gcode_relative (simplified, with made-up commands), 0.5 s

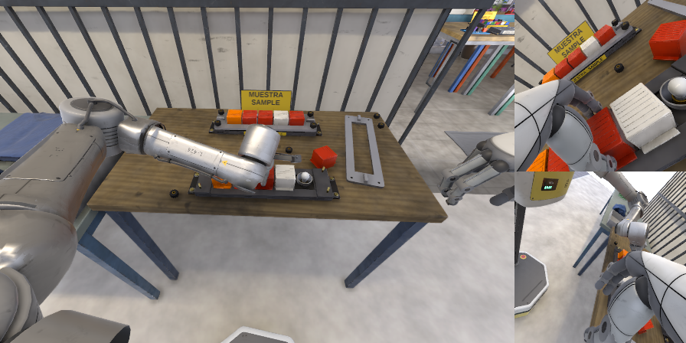R 418 -321 1112, 0 0 -100, 0 100 0, 59, tips 12 13 134, 26 88 135, 7 88 135, -11 44 71. L 593 75 915, 0 1 -100, -99 -15 0, 60, tips 12 -12 134, 26 -88 136, 7 -88 135, -12 -47 60. Base. Head 11 46. Camera 133 13 1407, 68 13 -72, 18 -98 0

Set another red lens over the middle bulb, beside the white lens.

T1 G91 G1 X0.0 Y0.0 Z0.0 A0.0 B0.0 C0.0 S59.2
T2 G91 G1 X1.0 Y-0.6 Z13.5 A0.0 B0.0 C0.0 S79.5
T2 M100 (thumb) -1.6 10.7 0.0
T2 M100 (index) 0.1 -11.7 0.1
T2 M100 (middle) 0.1 -11.7 0.1
T2 M100 (ring) 0.5 1.3 5.8
